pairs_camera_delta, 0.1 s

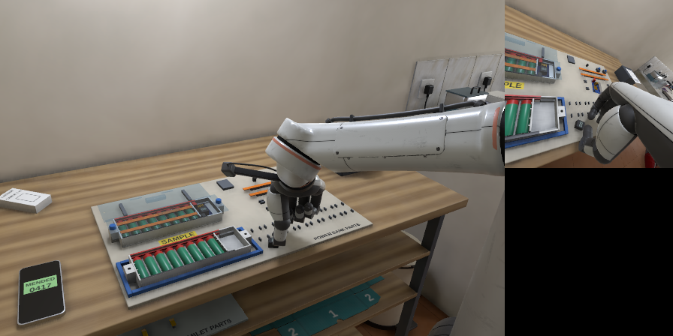R 59 143 846, -5 90 44, 15 -43 89, 4, tips 24 48 154, 25 86 156, 9 62 105, -14 57 94, -30 56 85. Base. Camera 1360, 4 -89 -45

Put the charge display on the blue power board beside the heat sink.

position x=-7 y=+6 z=+4 grip=+1 thumb thumb_x=+0 thumb_y=+1 thumb_z=+0 index index_x=+0 index_y=-1 index_z=+0 middle middle_x=+0 middle_y=+0 middle_z=+0 little little_x=+0 little_y=+0 little_z=+0 | base forward=+0 left=+0 turn_left=+0.0
